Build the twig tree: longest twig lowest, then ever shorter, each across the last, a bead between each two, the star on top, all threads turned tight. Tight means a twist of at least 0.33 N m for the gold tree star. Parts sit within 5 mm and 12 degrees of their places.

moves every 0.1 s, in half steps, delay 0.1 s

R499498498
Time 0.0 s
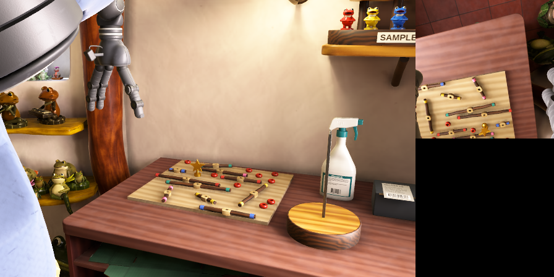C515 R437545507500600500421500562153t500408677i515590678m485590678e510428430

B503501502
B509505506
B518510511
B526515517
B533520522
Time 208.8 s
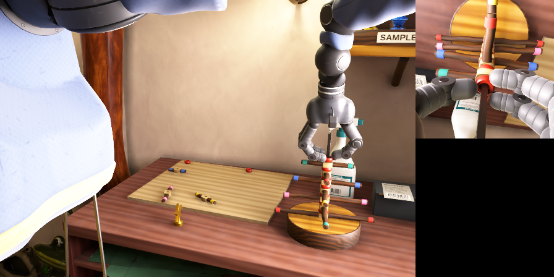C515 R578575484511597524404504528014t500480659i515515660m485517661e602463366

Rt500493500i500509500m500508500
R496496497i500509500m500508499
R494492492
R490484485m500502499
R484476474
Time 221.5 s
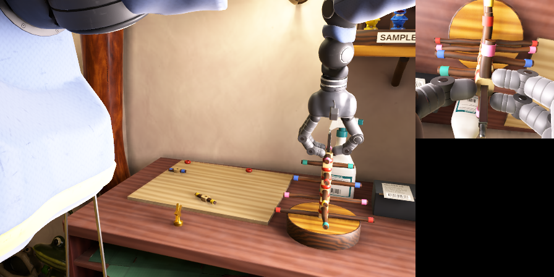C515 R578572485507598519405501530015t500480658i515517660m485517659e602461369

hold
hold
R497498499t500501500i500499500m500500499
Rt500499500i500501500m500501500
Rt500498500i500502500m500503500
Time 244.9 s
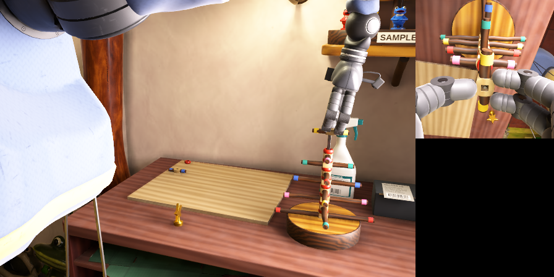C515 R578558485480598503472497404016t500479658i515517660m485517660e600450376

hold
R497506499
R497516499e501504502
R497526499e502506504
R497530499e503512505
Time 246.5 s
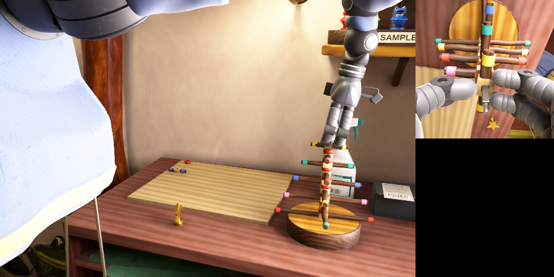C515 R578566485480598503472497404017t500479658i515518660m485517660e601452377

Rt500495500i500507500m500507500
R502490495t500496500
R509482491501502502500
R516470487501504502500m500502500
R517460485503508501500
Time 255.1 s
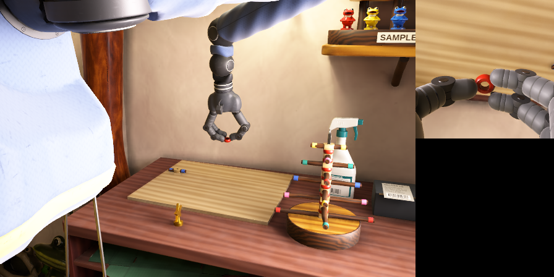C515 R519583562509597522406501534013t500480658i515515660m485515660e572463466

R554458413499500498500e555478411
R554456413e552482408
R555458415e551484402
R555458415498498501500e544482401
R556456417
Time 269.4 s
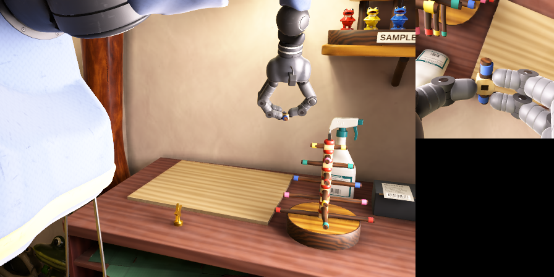C515 R555551505505594533401500516015t500480659i515518660m485517660e601453383

R557486437497514499500e501528419
R547494447497510499500e499522428
R537498458499506498500
R526498471
R515498481
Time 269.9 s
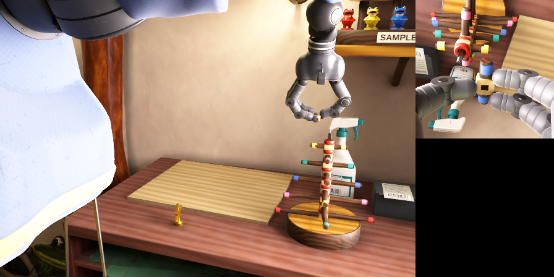C515 R571549489509594532404500528015t500480659i515518660m485517660e601459362

R504498491i500496498
hold
hold
R509500495499500503500
R519504493
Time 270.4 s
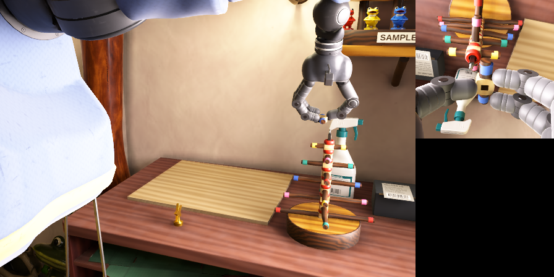C515 R573549486509594531404500528015t500480659i515518660m485517660e601460359

R520512490499502503500
R516520492499500503500
R507524496
R499524498500500500500
R496522500
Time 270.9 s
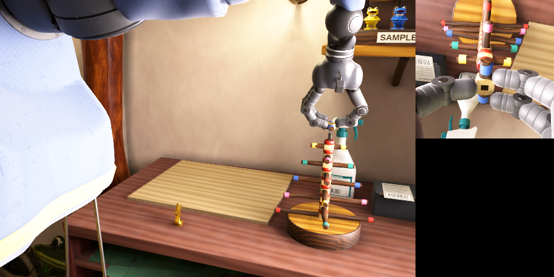C515 R578554485506595531404497528015t500480659i515518660m485517660e600464356

R496520500
R497514499
R496510497
R496504497
hold
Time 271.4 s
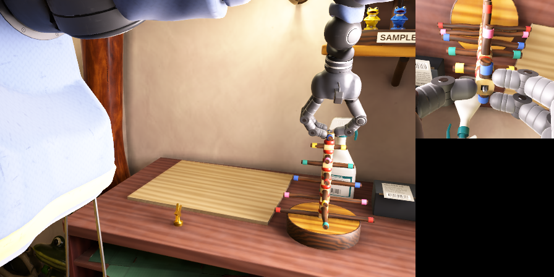C515 R578560485507595531404498528015t500480659i515517660m485517660e601466356

hold
R497498499t500501500i500498499m500499499
Rt500500499i500499500m500500501
R497498499t500498500i500502500m500502500
Rt500497500i500503500m500503500
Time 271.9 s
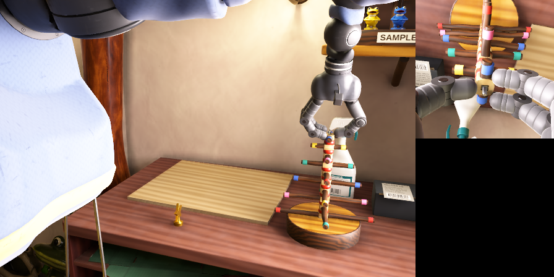C515 R578560485507595531404498528015t500480659i515517660m485517660e601466356

Rt500496500i500505500m500505500
R496496497t500494500i500507500m500508500
R494490492i500506500
R492484484
R485478472t500499500
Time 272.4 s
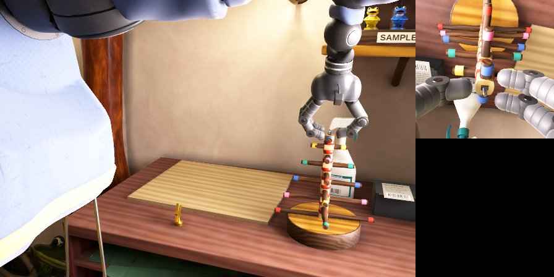C515 R578560484507595531404498528028t500474659i515524660m485524661e601466355

R476474463498500501500e493502470
R458472458496500502500e494500476
R439474460494498501500e498498487
R417486473492498502500e502482517
R401500490488498504500
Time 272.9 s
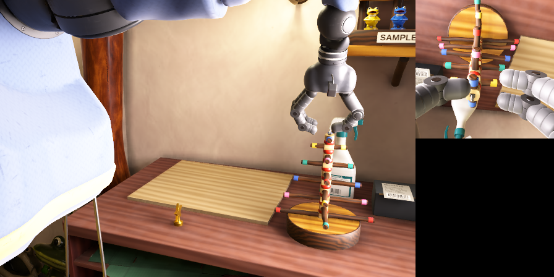C515 R569554474506596529404497528031t500472659i515526660m485526661e600466349

R393512506487498505500
R394520516488498504500
R395526523490498503500e505468610
R396530524491498505500e498470618
R399532527491498505500e492478624
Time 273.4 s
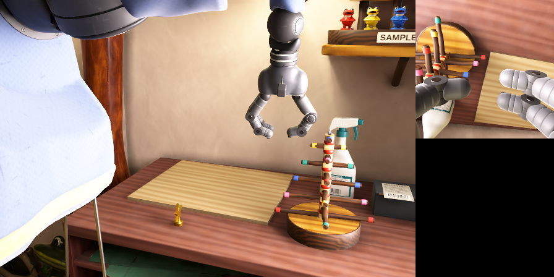C515 R541558476504598520404498527031t500472659i515526660m485526661e601455375

R400534529491498505500e486486626
R401538531491498505500e482496626
R404540532493498504500e475504626
R406544532493498504500e469512624
R410548531493498504500e465522619
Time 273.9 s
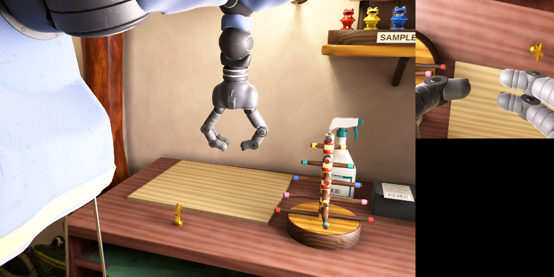C515 R514569484501599511403498526031t500472659i515526660m485526661e595450415

R411554528495498503500e462532614
R415560528495498503500e460540606
R421566525495498503500e458550598
R427570524495498503500e461556585
R437572521496498505500e465560567
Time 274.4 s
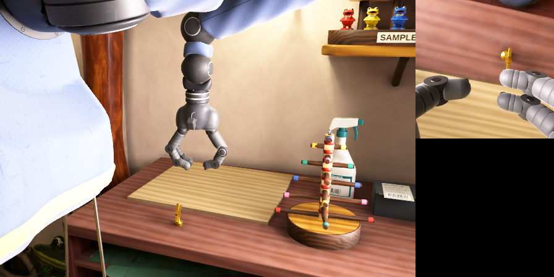C515 R491586492499600504403498524031t500472659i515526660m485526661e582458450

R448572518496500502500
R464564509498500501500
R478554505
R489538501
R496524500
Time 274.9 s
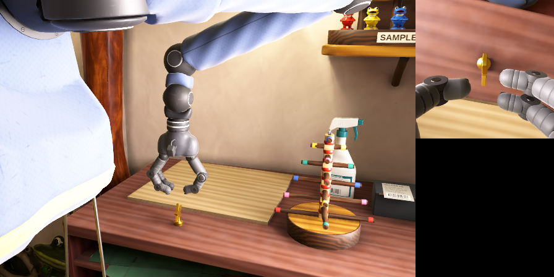C515 R479605497497600500403497524031t500472659i515526660m485526661e573473466

R497510499
hold
hold
R497506499500498500500
R497516499e502510499
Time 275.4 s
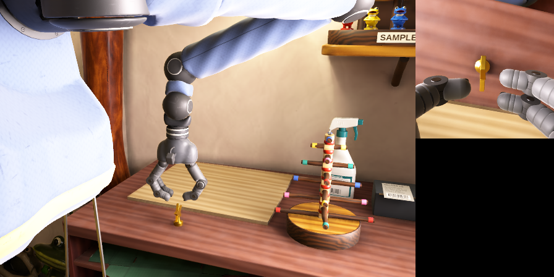C515 R479608497497600501403497524031t500472659i515526660m485526661e573477466

R497526499501498502500e504516498
R496534500e504526495
R498536496
R497526499
R497520499
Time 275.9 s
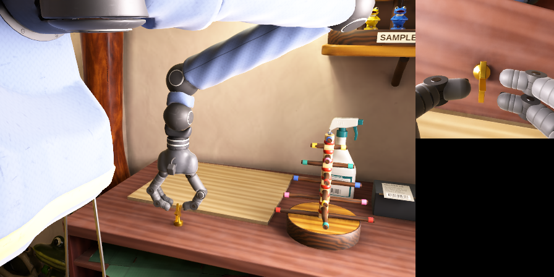C515 R478616497496600501403496522031t500472659i515526660m485526661e573482466

R497512499
R497504499
hold
hold
Rt500505500i500496500m500495499
Rt500506500i500495500m500494499
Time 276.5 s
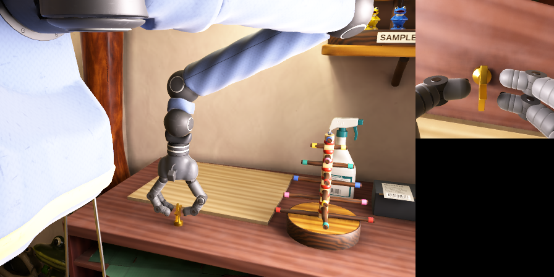C515 R478620497496600501403496522031t500472659i515526660m485526661e573485466

Ri500495500
Rt500503500i500495500m500495500
Rt500502500i500495500m500495500
Rt500502500i500495500m500495500
Rt500503500i500495500m500495500
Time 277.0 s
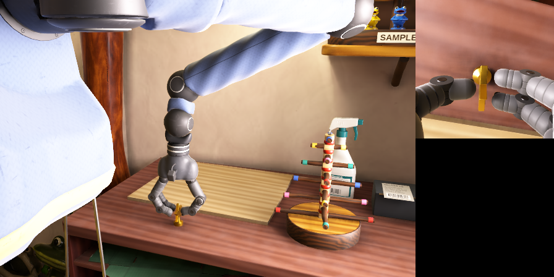C515 R478620497496600501403496522018t500479659i515519660m485519660e573485466

Rt500504500i500495500m500495500
Rt500504500i500495500m500495500
Rt500504500i500495500m500495500
Rt500504500i500495500m500495500
Rt500500499i500499500m500499500
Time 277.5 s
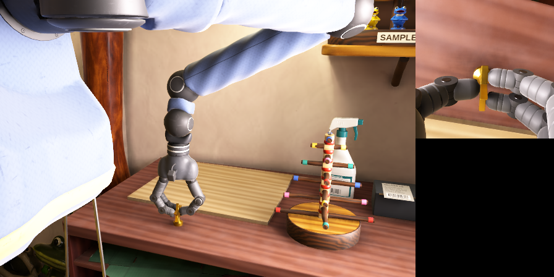C515 R478620497496600501403496522006t500483659i515512660m485512660e573485466

Rt500501499i500499499m500499499
Rt500503497i500498498m500498498
Rt500505497i500497498m500497498
R497490499i500497498
R499478498500498500500t500505498i500496498m500496498
R502462499500496500500
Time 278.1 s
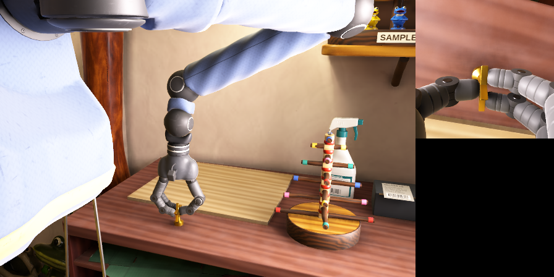C515 R478619497496600501403496522004t500484658i515511660m485511660e573484466

R506448499499494498500
R514434497500486500500e514448479
R524424494500480500500e523434466
R535412493500472500500
R543408491498466501500
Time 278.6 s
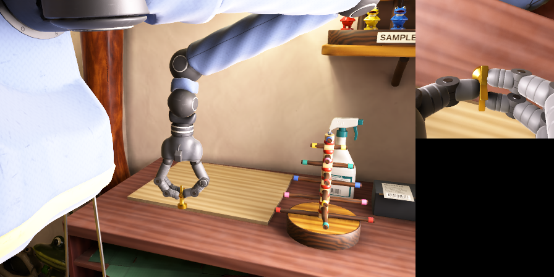C515 R482604496496600501401496512004t500485658i515511660m485510660e576472462

R549412490498464501500
R554418490498464501500e532438427
R555424490498462501500
R560430489499462498500
R563434488499464498500
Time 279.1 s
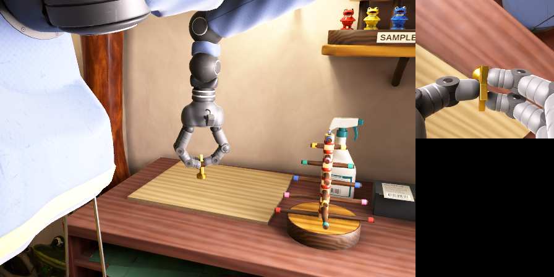C515 R497581493495600499403495477004t500485658i515511660m485510660e585454443

R564438489498464501500
R569440489498462501500e522466421
R571442488499462498500e518468426
R571446486499462498500e516476426
R575450484497462499500e516484426
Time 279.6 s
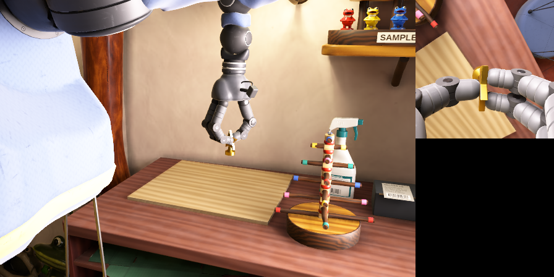C515 R516564490495600497417494444004t500485658i515511660m485510660e592444421

R579450487497464499500e515488429
R579452487499464498500e513488430
R582454485499462498500e509490435
R587456485499462498500e508494437
R591458485497464499500e509498439
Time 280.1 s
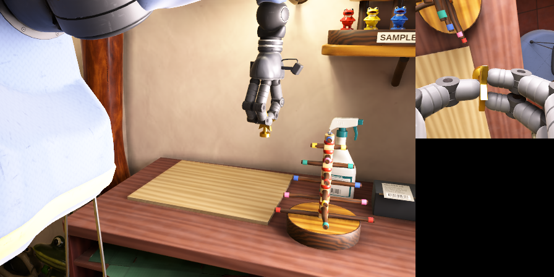C515 R539551486496600495442494419004t500485658i515511660m485510660e596440401

R595462483497466499500e505492444
R592470482499472498500e495474451
R588478484498478496500e489456461
R574486487498486496500e493470472
R560494489501492497500e498494479
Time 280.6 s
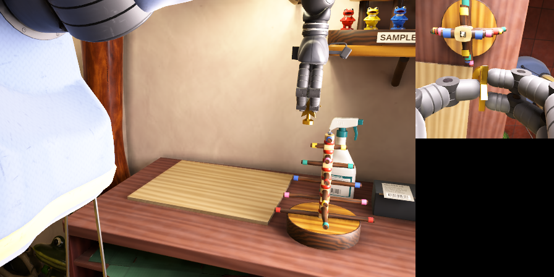C515 R565543481496600493468493405004t500485658i515511660m485510660e595434385

R544498493e502506483
R527500495e503510492
R510498497
R499496498499500498500
hold
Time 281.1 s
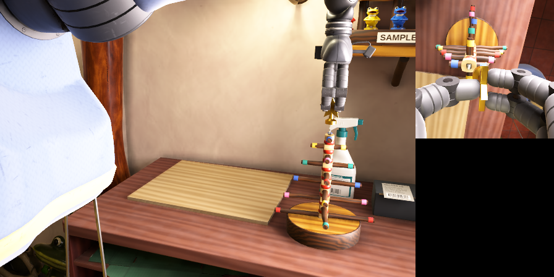C515 R576543480497600494472493404004t500485658i515511660m485510660e595434381

R495498498499500498500
R497498499
R501500511501498497500
R504504521
R504514521
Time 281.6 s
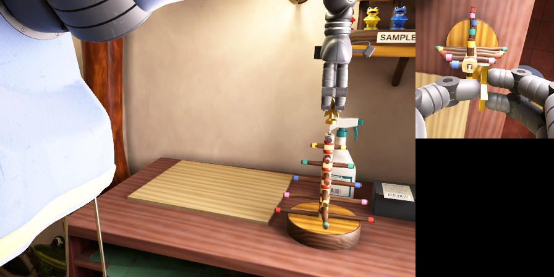C515 R576543480499600493472493404004t500485658i515511660m485510660e595433383

R502522517502498499500
R500518509
R498510501
R496506497
R495506498
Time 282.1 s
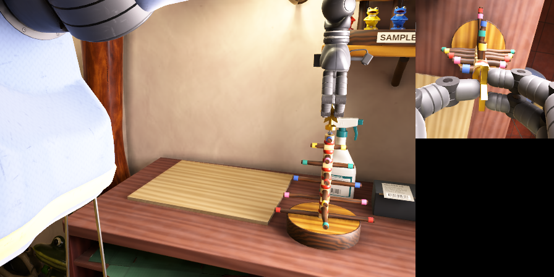C515 R578548484499600494473494404004t500485658i515511660m485510660e596434387

R496504500
R497502499
hold
hold
hold
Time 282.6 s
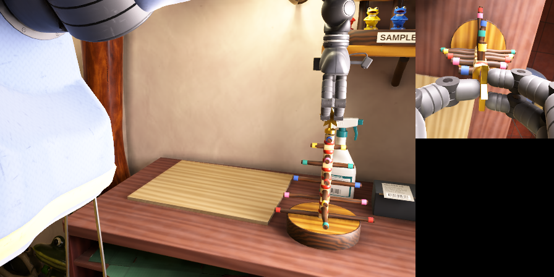C515 R578550484499600494473494404004t500485658i515511660m485510660e596435387

R496496500t500502499i500498499m500498499
Rt500501500i500499500m500499500
Rt500498500i500502500m500502500
Rt500497500i500503500m500503500
Rt500496500i500504500m500504500
Rt500492500i500509500m500509500
Rt500485501i500516500m500517500
Rt500482504i500523506m500523506
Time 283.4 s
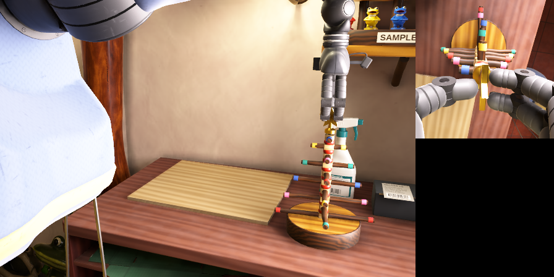C515 R577550484499600494473494404014t500480659i515516660m485515660e596435387

Rt500481513i500522515m500522516
Rt500476516i500524516m500524516
Rt500483513
Ri500510504m500510504
hold
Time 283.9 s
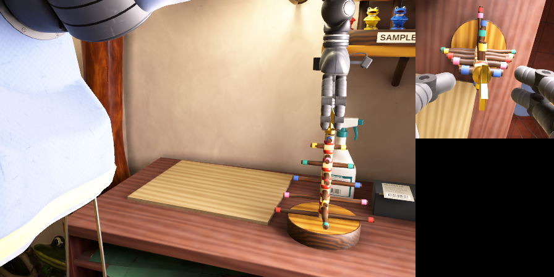C515 R577550484499600494473494404078t500448675i515549677m485549677e596435387

hold
hold
hold
R497494495
R496490488502500499500
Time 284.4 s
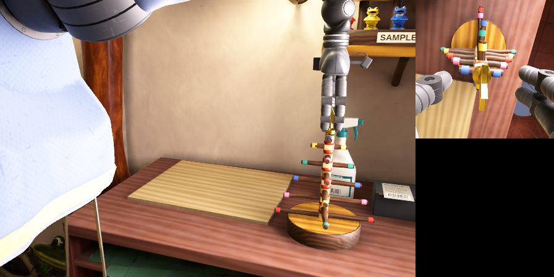C515 R577550484499600494473494404084t500446677i515552678m485553678e596435387

R496488484504500498500
R498486483504500498500
R498486483504500500500
R496488484504500500500
R496488484504500500500e500502473
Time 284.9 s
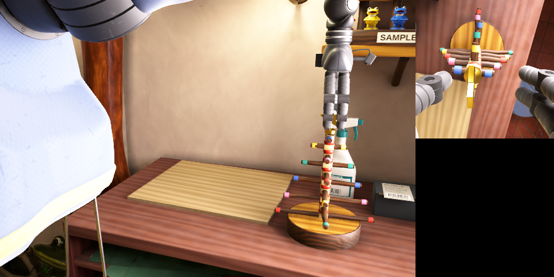C515 R578547480500600498473498404084t500446677i515552678m485553678e597437380

R496486484e501504472
R499488485502500499500
R505494488
R511496486
R511498478500498500500
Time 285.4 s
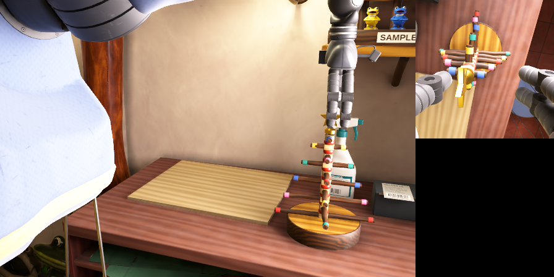C515 R579545477500600500473500404084t500446677i515552678m485553678e597438373

R508498471
R502496465
R492496463
R481496467500498500500
R473498473e500508478
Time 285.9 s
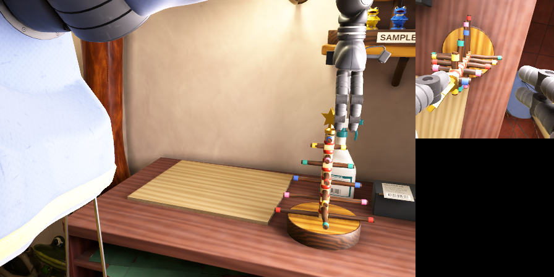C515 R580545468500600500474500403087t500444677i515552678m485553678e598443364

R466498482t500503499
R462496492499498498500t500504499
R461496502
R464496514t500502500
R472498524499498503500
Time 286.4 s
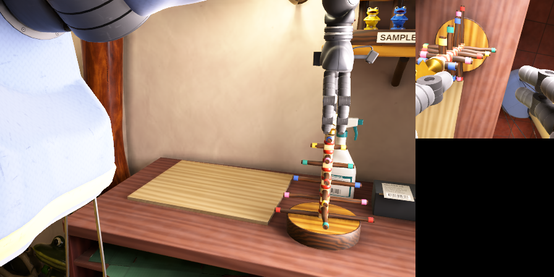C515 R571545466501600500475500403082t500448676i515552678m485553678e597442363

R482498530501496502500
R490498532t500498500
R500496534500498500500t500497501e498486530
R509496531t500496501e497486529
R520496526500498500500t500495501
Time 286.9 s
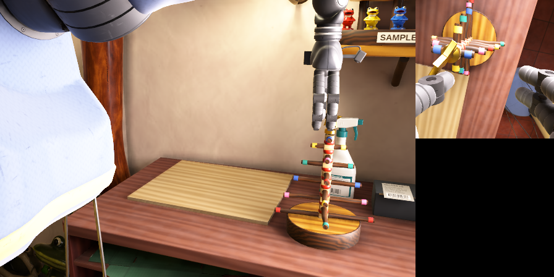C515 R569545474500600500477500403081t500449676i515552678m485553678e597438373

R527498518t500495500
R531498509502498499500t500495500
R533498499
R531496486
R527496477500500500500
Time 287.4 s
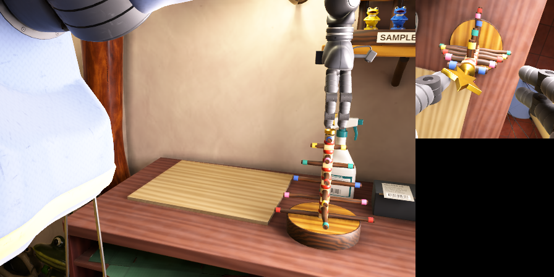C515 R577546477500600500479500402087t500444677i515552678m485553678e597438374

R518498470500498500500
R509498466t500501500e501514466
R498498465499500498500t500503500
R487496466
R477496469499498498500t500505499
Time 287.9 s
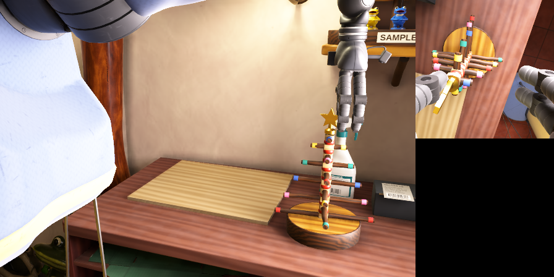C515 R581546469500600500480500402089t500441677i515552678m485553678e597442365

R469496475t500506499
R464496487
R462496497500498500500t500505500
R463498508
R466498517e498486523
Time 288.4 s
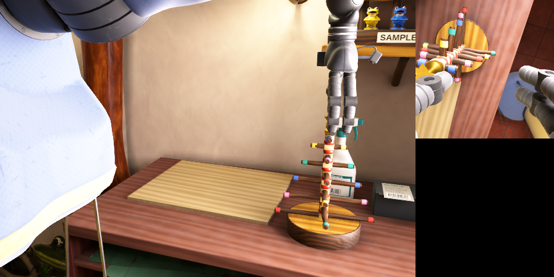C515 R573546465501600500481500402082t500448676i515552678m485553678e597443362

R475498526499498503500e498482530
R483496533499496503500t500498500
R492496533t500497501
R505498531502498499500t500496501
R516498530502498499500t500495501
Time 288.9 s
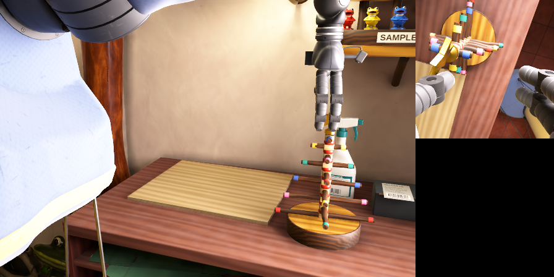C515 R569546473500600499483499401081t500450676i515552678m485553678e597438371

R524498524t500495500
R530498514500498500500t500495500
R533496503t500495500
R529496496e502504486
R520496492
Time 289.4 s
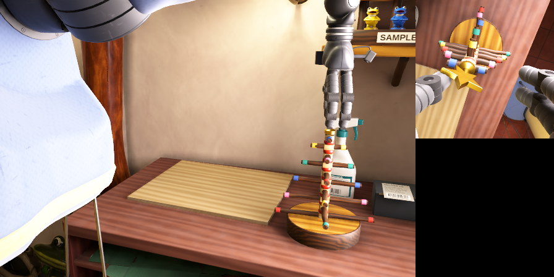C515 R577546478500600500485500401086t500444677i515552678m485553678e597438375

R512496492
Rt500501499
hold
Rt500502499
Rt500503500
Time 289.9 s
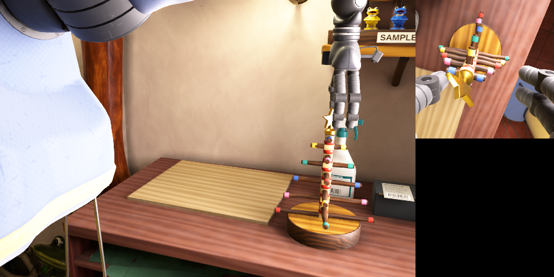C515 R580546477500600500485500401088t500443676i515552678m485553678e597438373

R498496496500498500500
R500496496500496500500t500503500
R505496488500496500500t500504500
R513496477502494499500
R513496469502492499500t500504500
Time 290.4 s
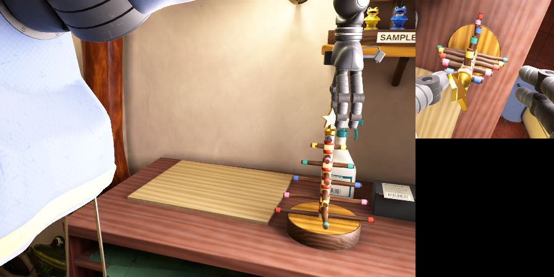C515 R581546475500600500488500401086t500444676i515552678m485553678e597439371

R506498463500492500500t500504500
R494498462499490498500
R485498467499490498500
R476496474498492501500t500505500
R468496482498492501500e499500489
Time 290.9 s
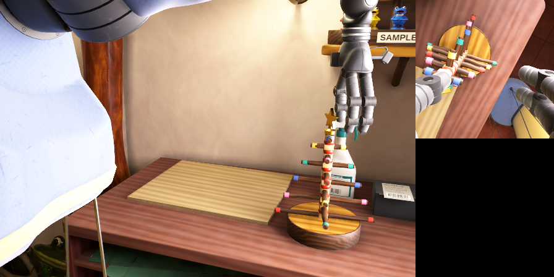C515 R581546466501600500497500400085t500445676i515552678m485553678e598444362

R466496495500490500500
R465496507500490500500
R468498516500490500500t500500501
R474498524500490500500t500498501
R486498530500490500500t500496501
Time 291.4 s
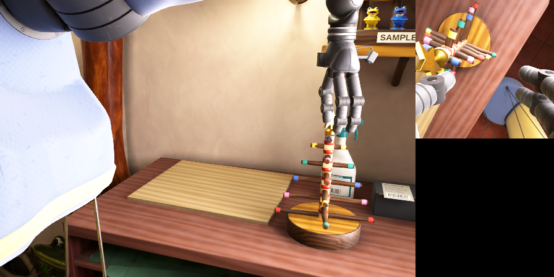C515 R574546467501600500505500400080t500451677i515552678m485553678e597442363

R496498536500492500500t500495500
R507496535500492500500t500495500
R516496532500490500500t500494500e498488526
R526496525500490500500
R533496517500492500500t500495499
